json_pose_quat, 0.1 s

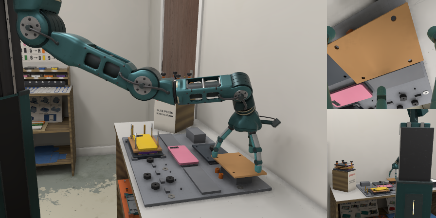R 692 84 89, 0 0 -100, -52 -86 0, 147, tips 0 -82 153, 71 41 153, -71 41 153. Base. Camera 567 -718 425, -16 96 -24, 98 17 3
{"arm": {"position": [0.692, 0.084, 0.089], "rotation": [0.001, 0.963, -0.268, -0.001], "gripper": 0.147, "thumb": [0.000, -0.082, 0.153], "index": [0.071, 0.041, 0.153], "middle": [-0.071, 0.041, 0.153]}, "base": [0.000, 0.000, 0.000]}

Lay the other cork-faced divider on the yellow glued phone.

{"arm": {"position": [0.691, 0.084, 0.071], "gripper": 0.142, "thumb": [0.000, -0.079, 0.152], "index": [0.069, 0.040, 0.153], "middle": [-0.069, 0.040, 0.153]}}
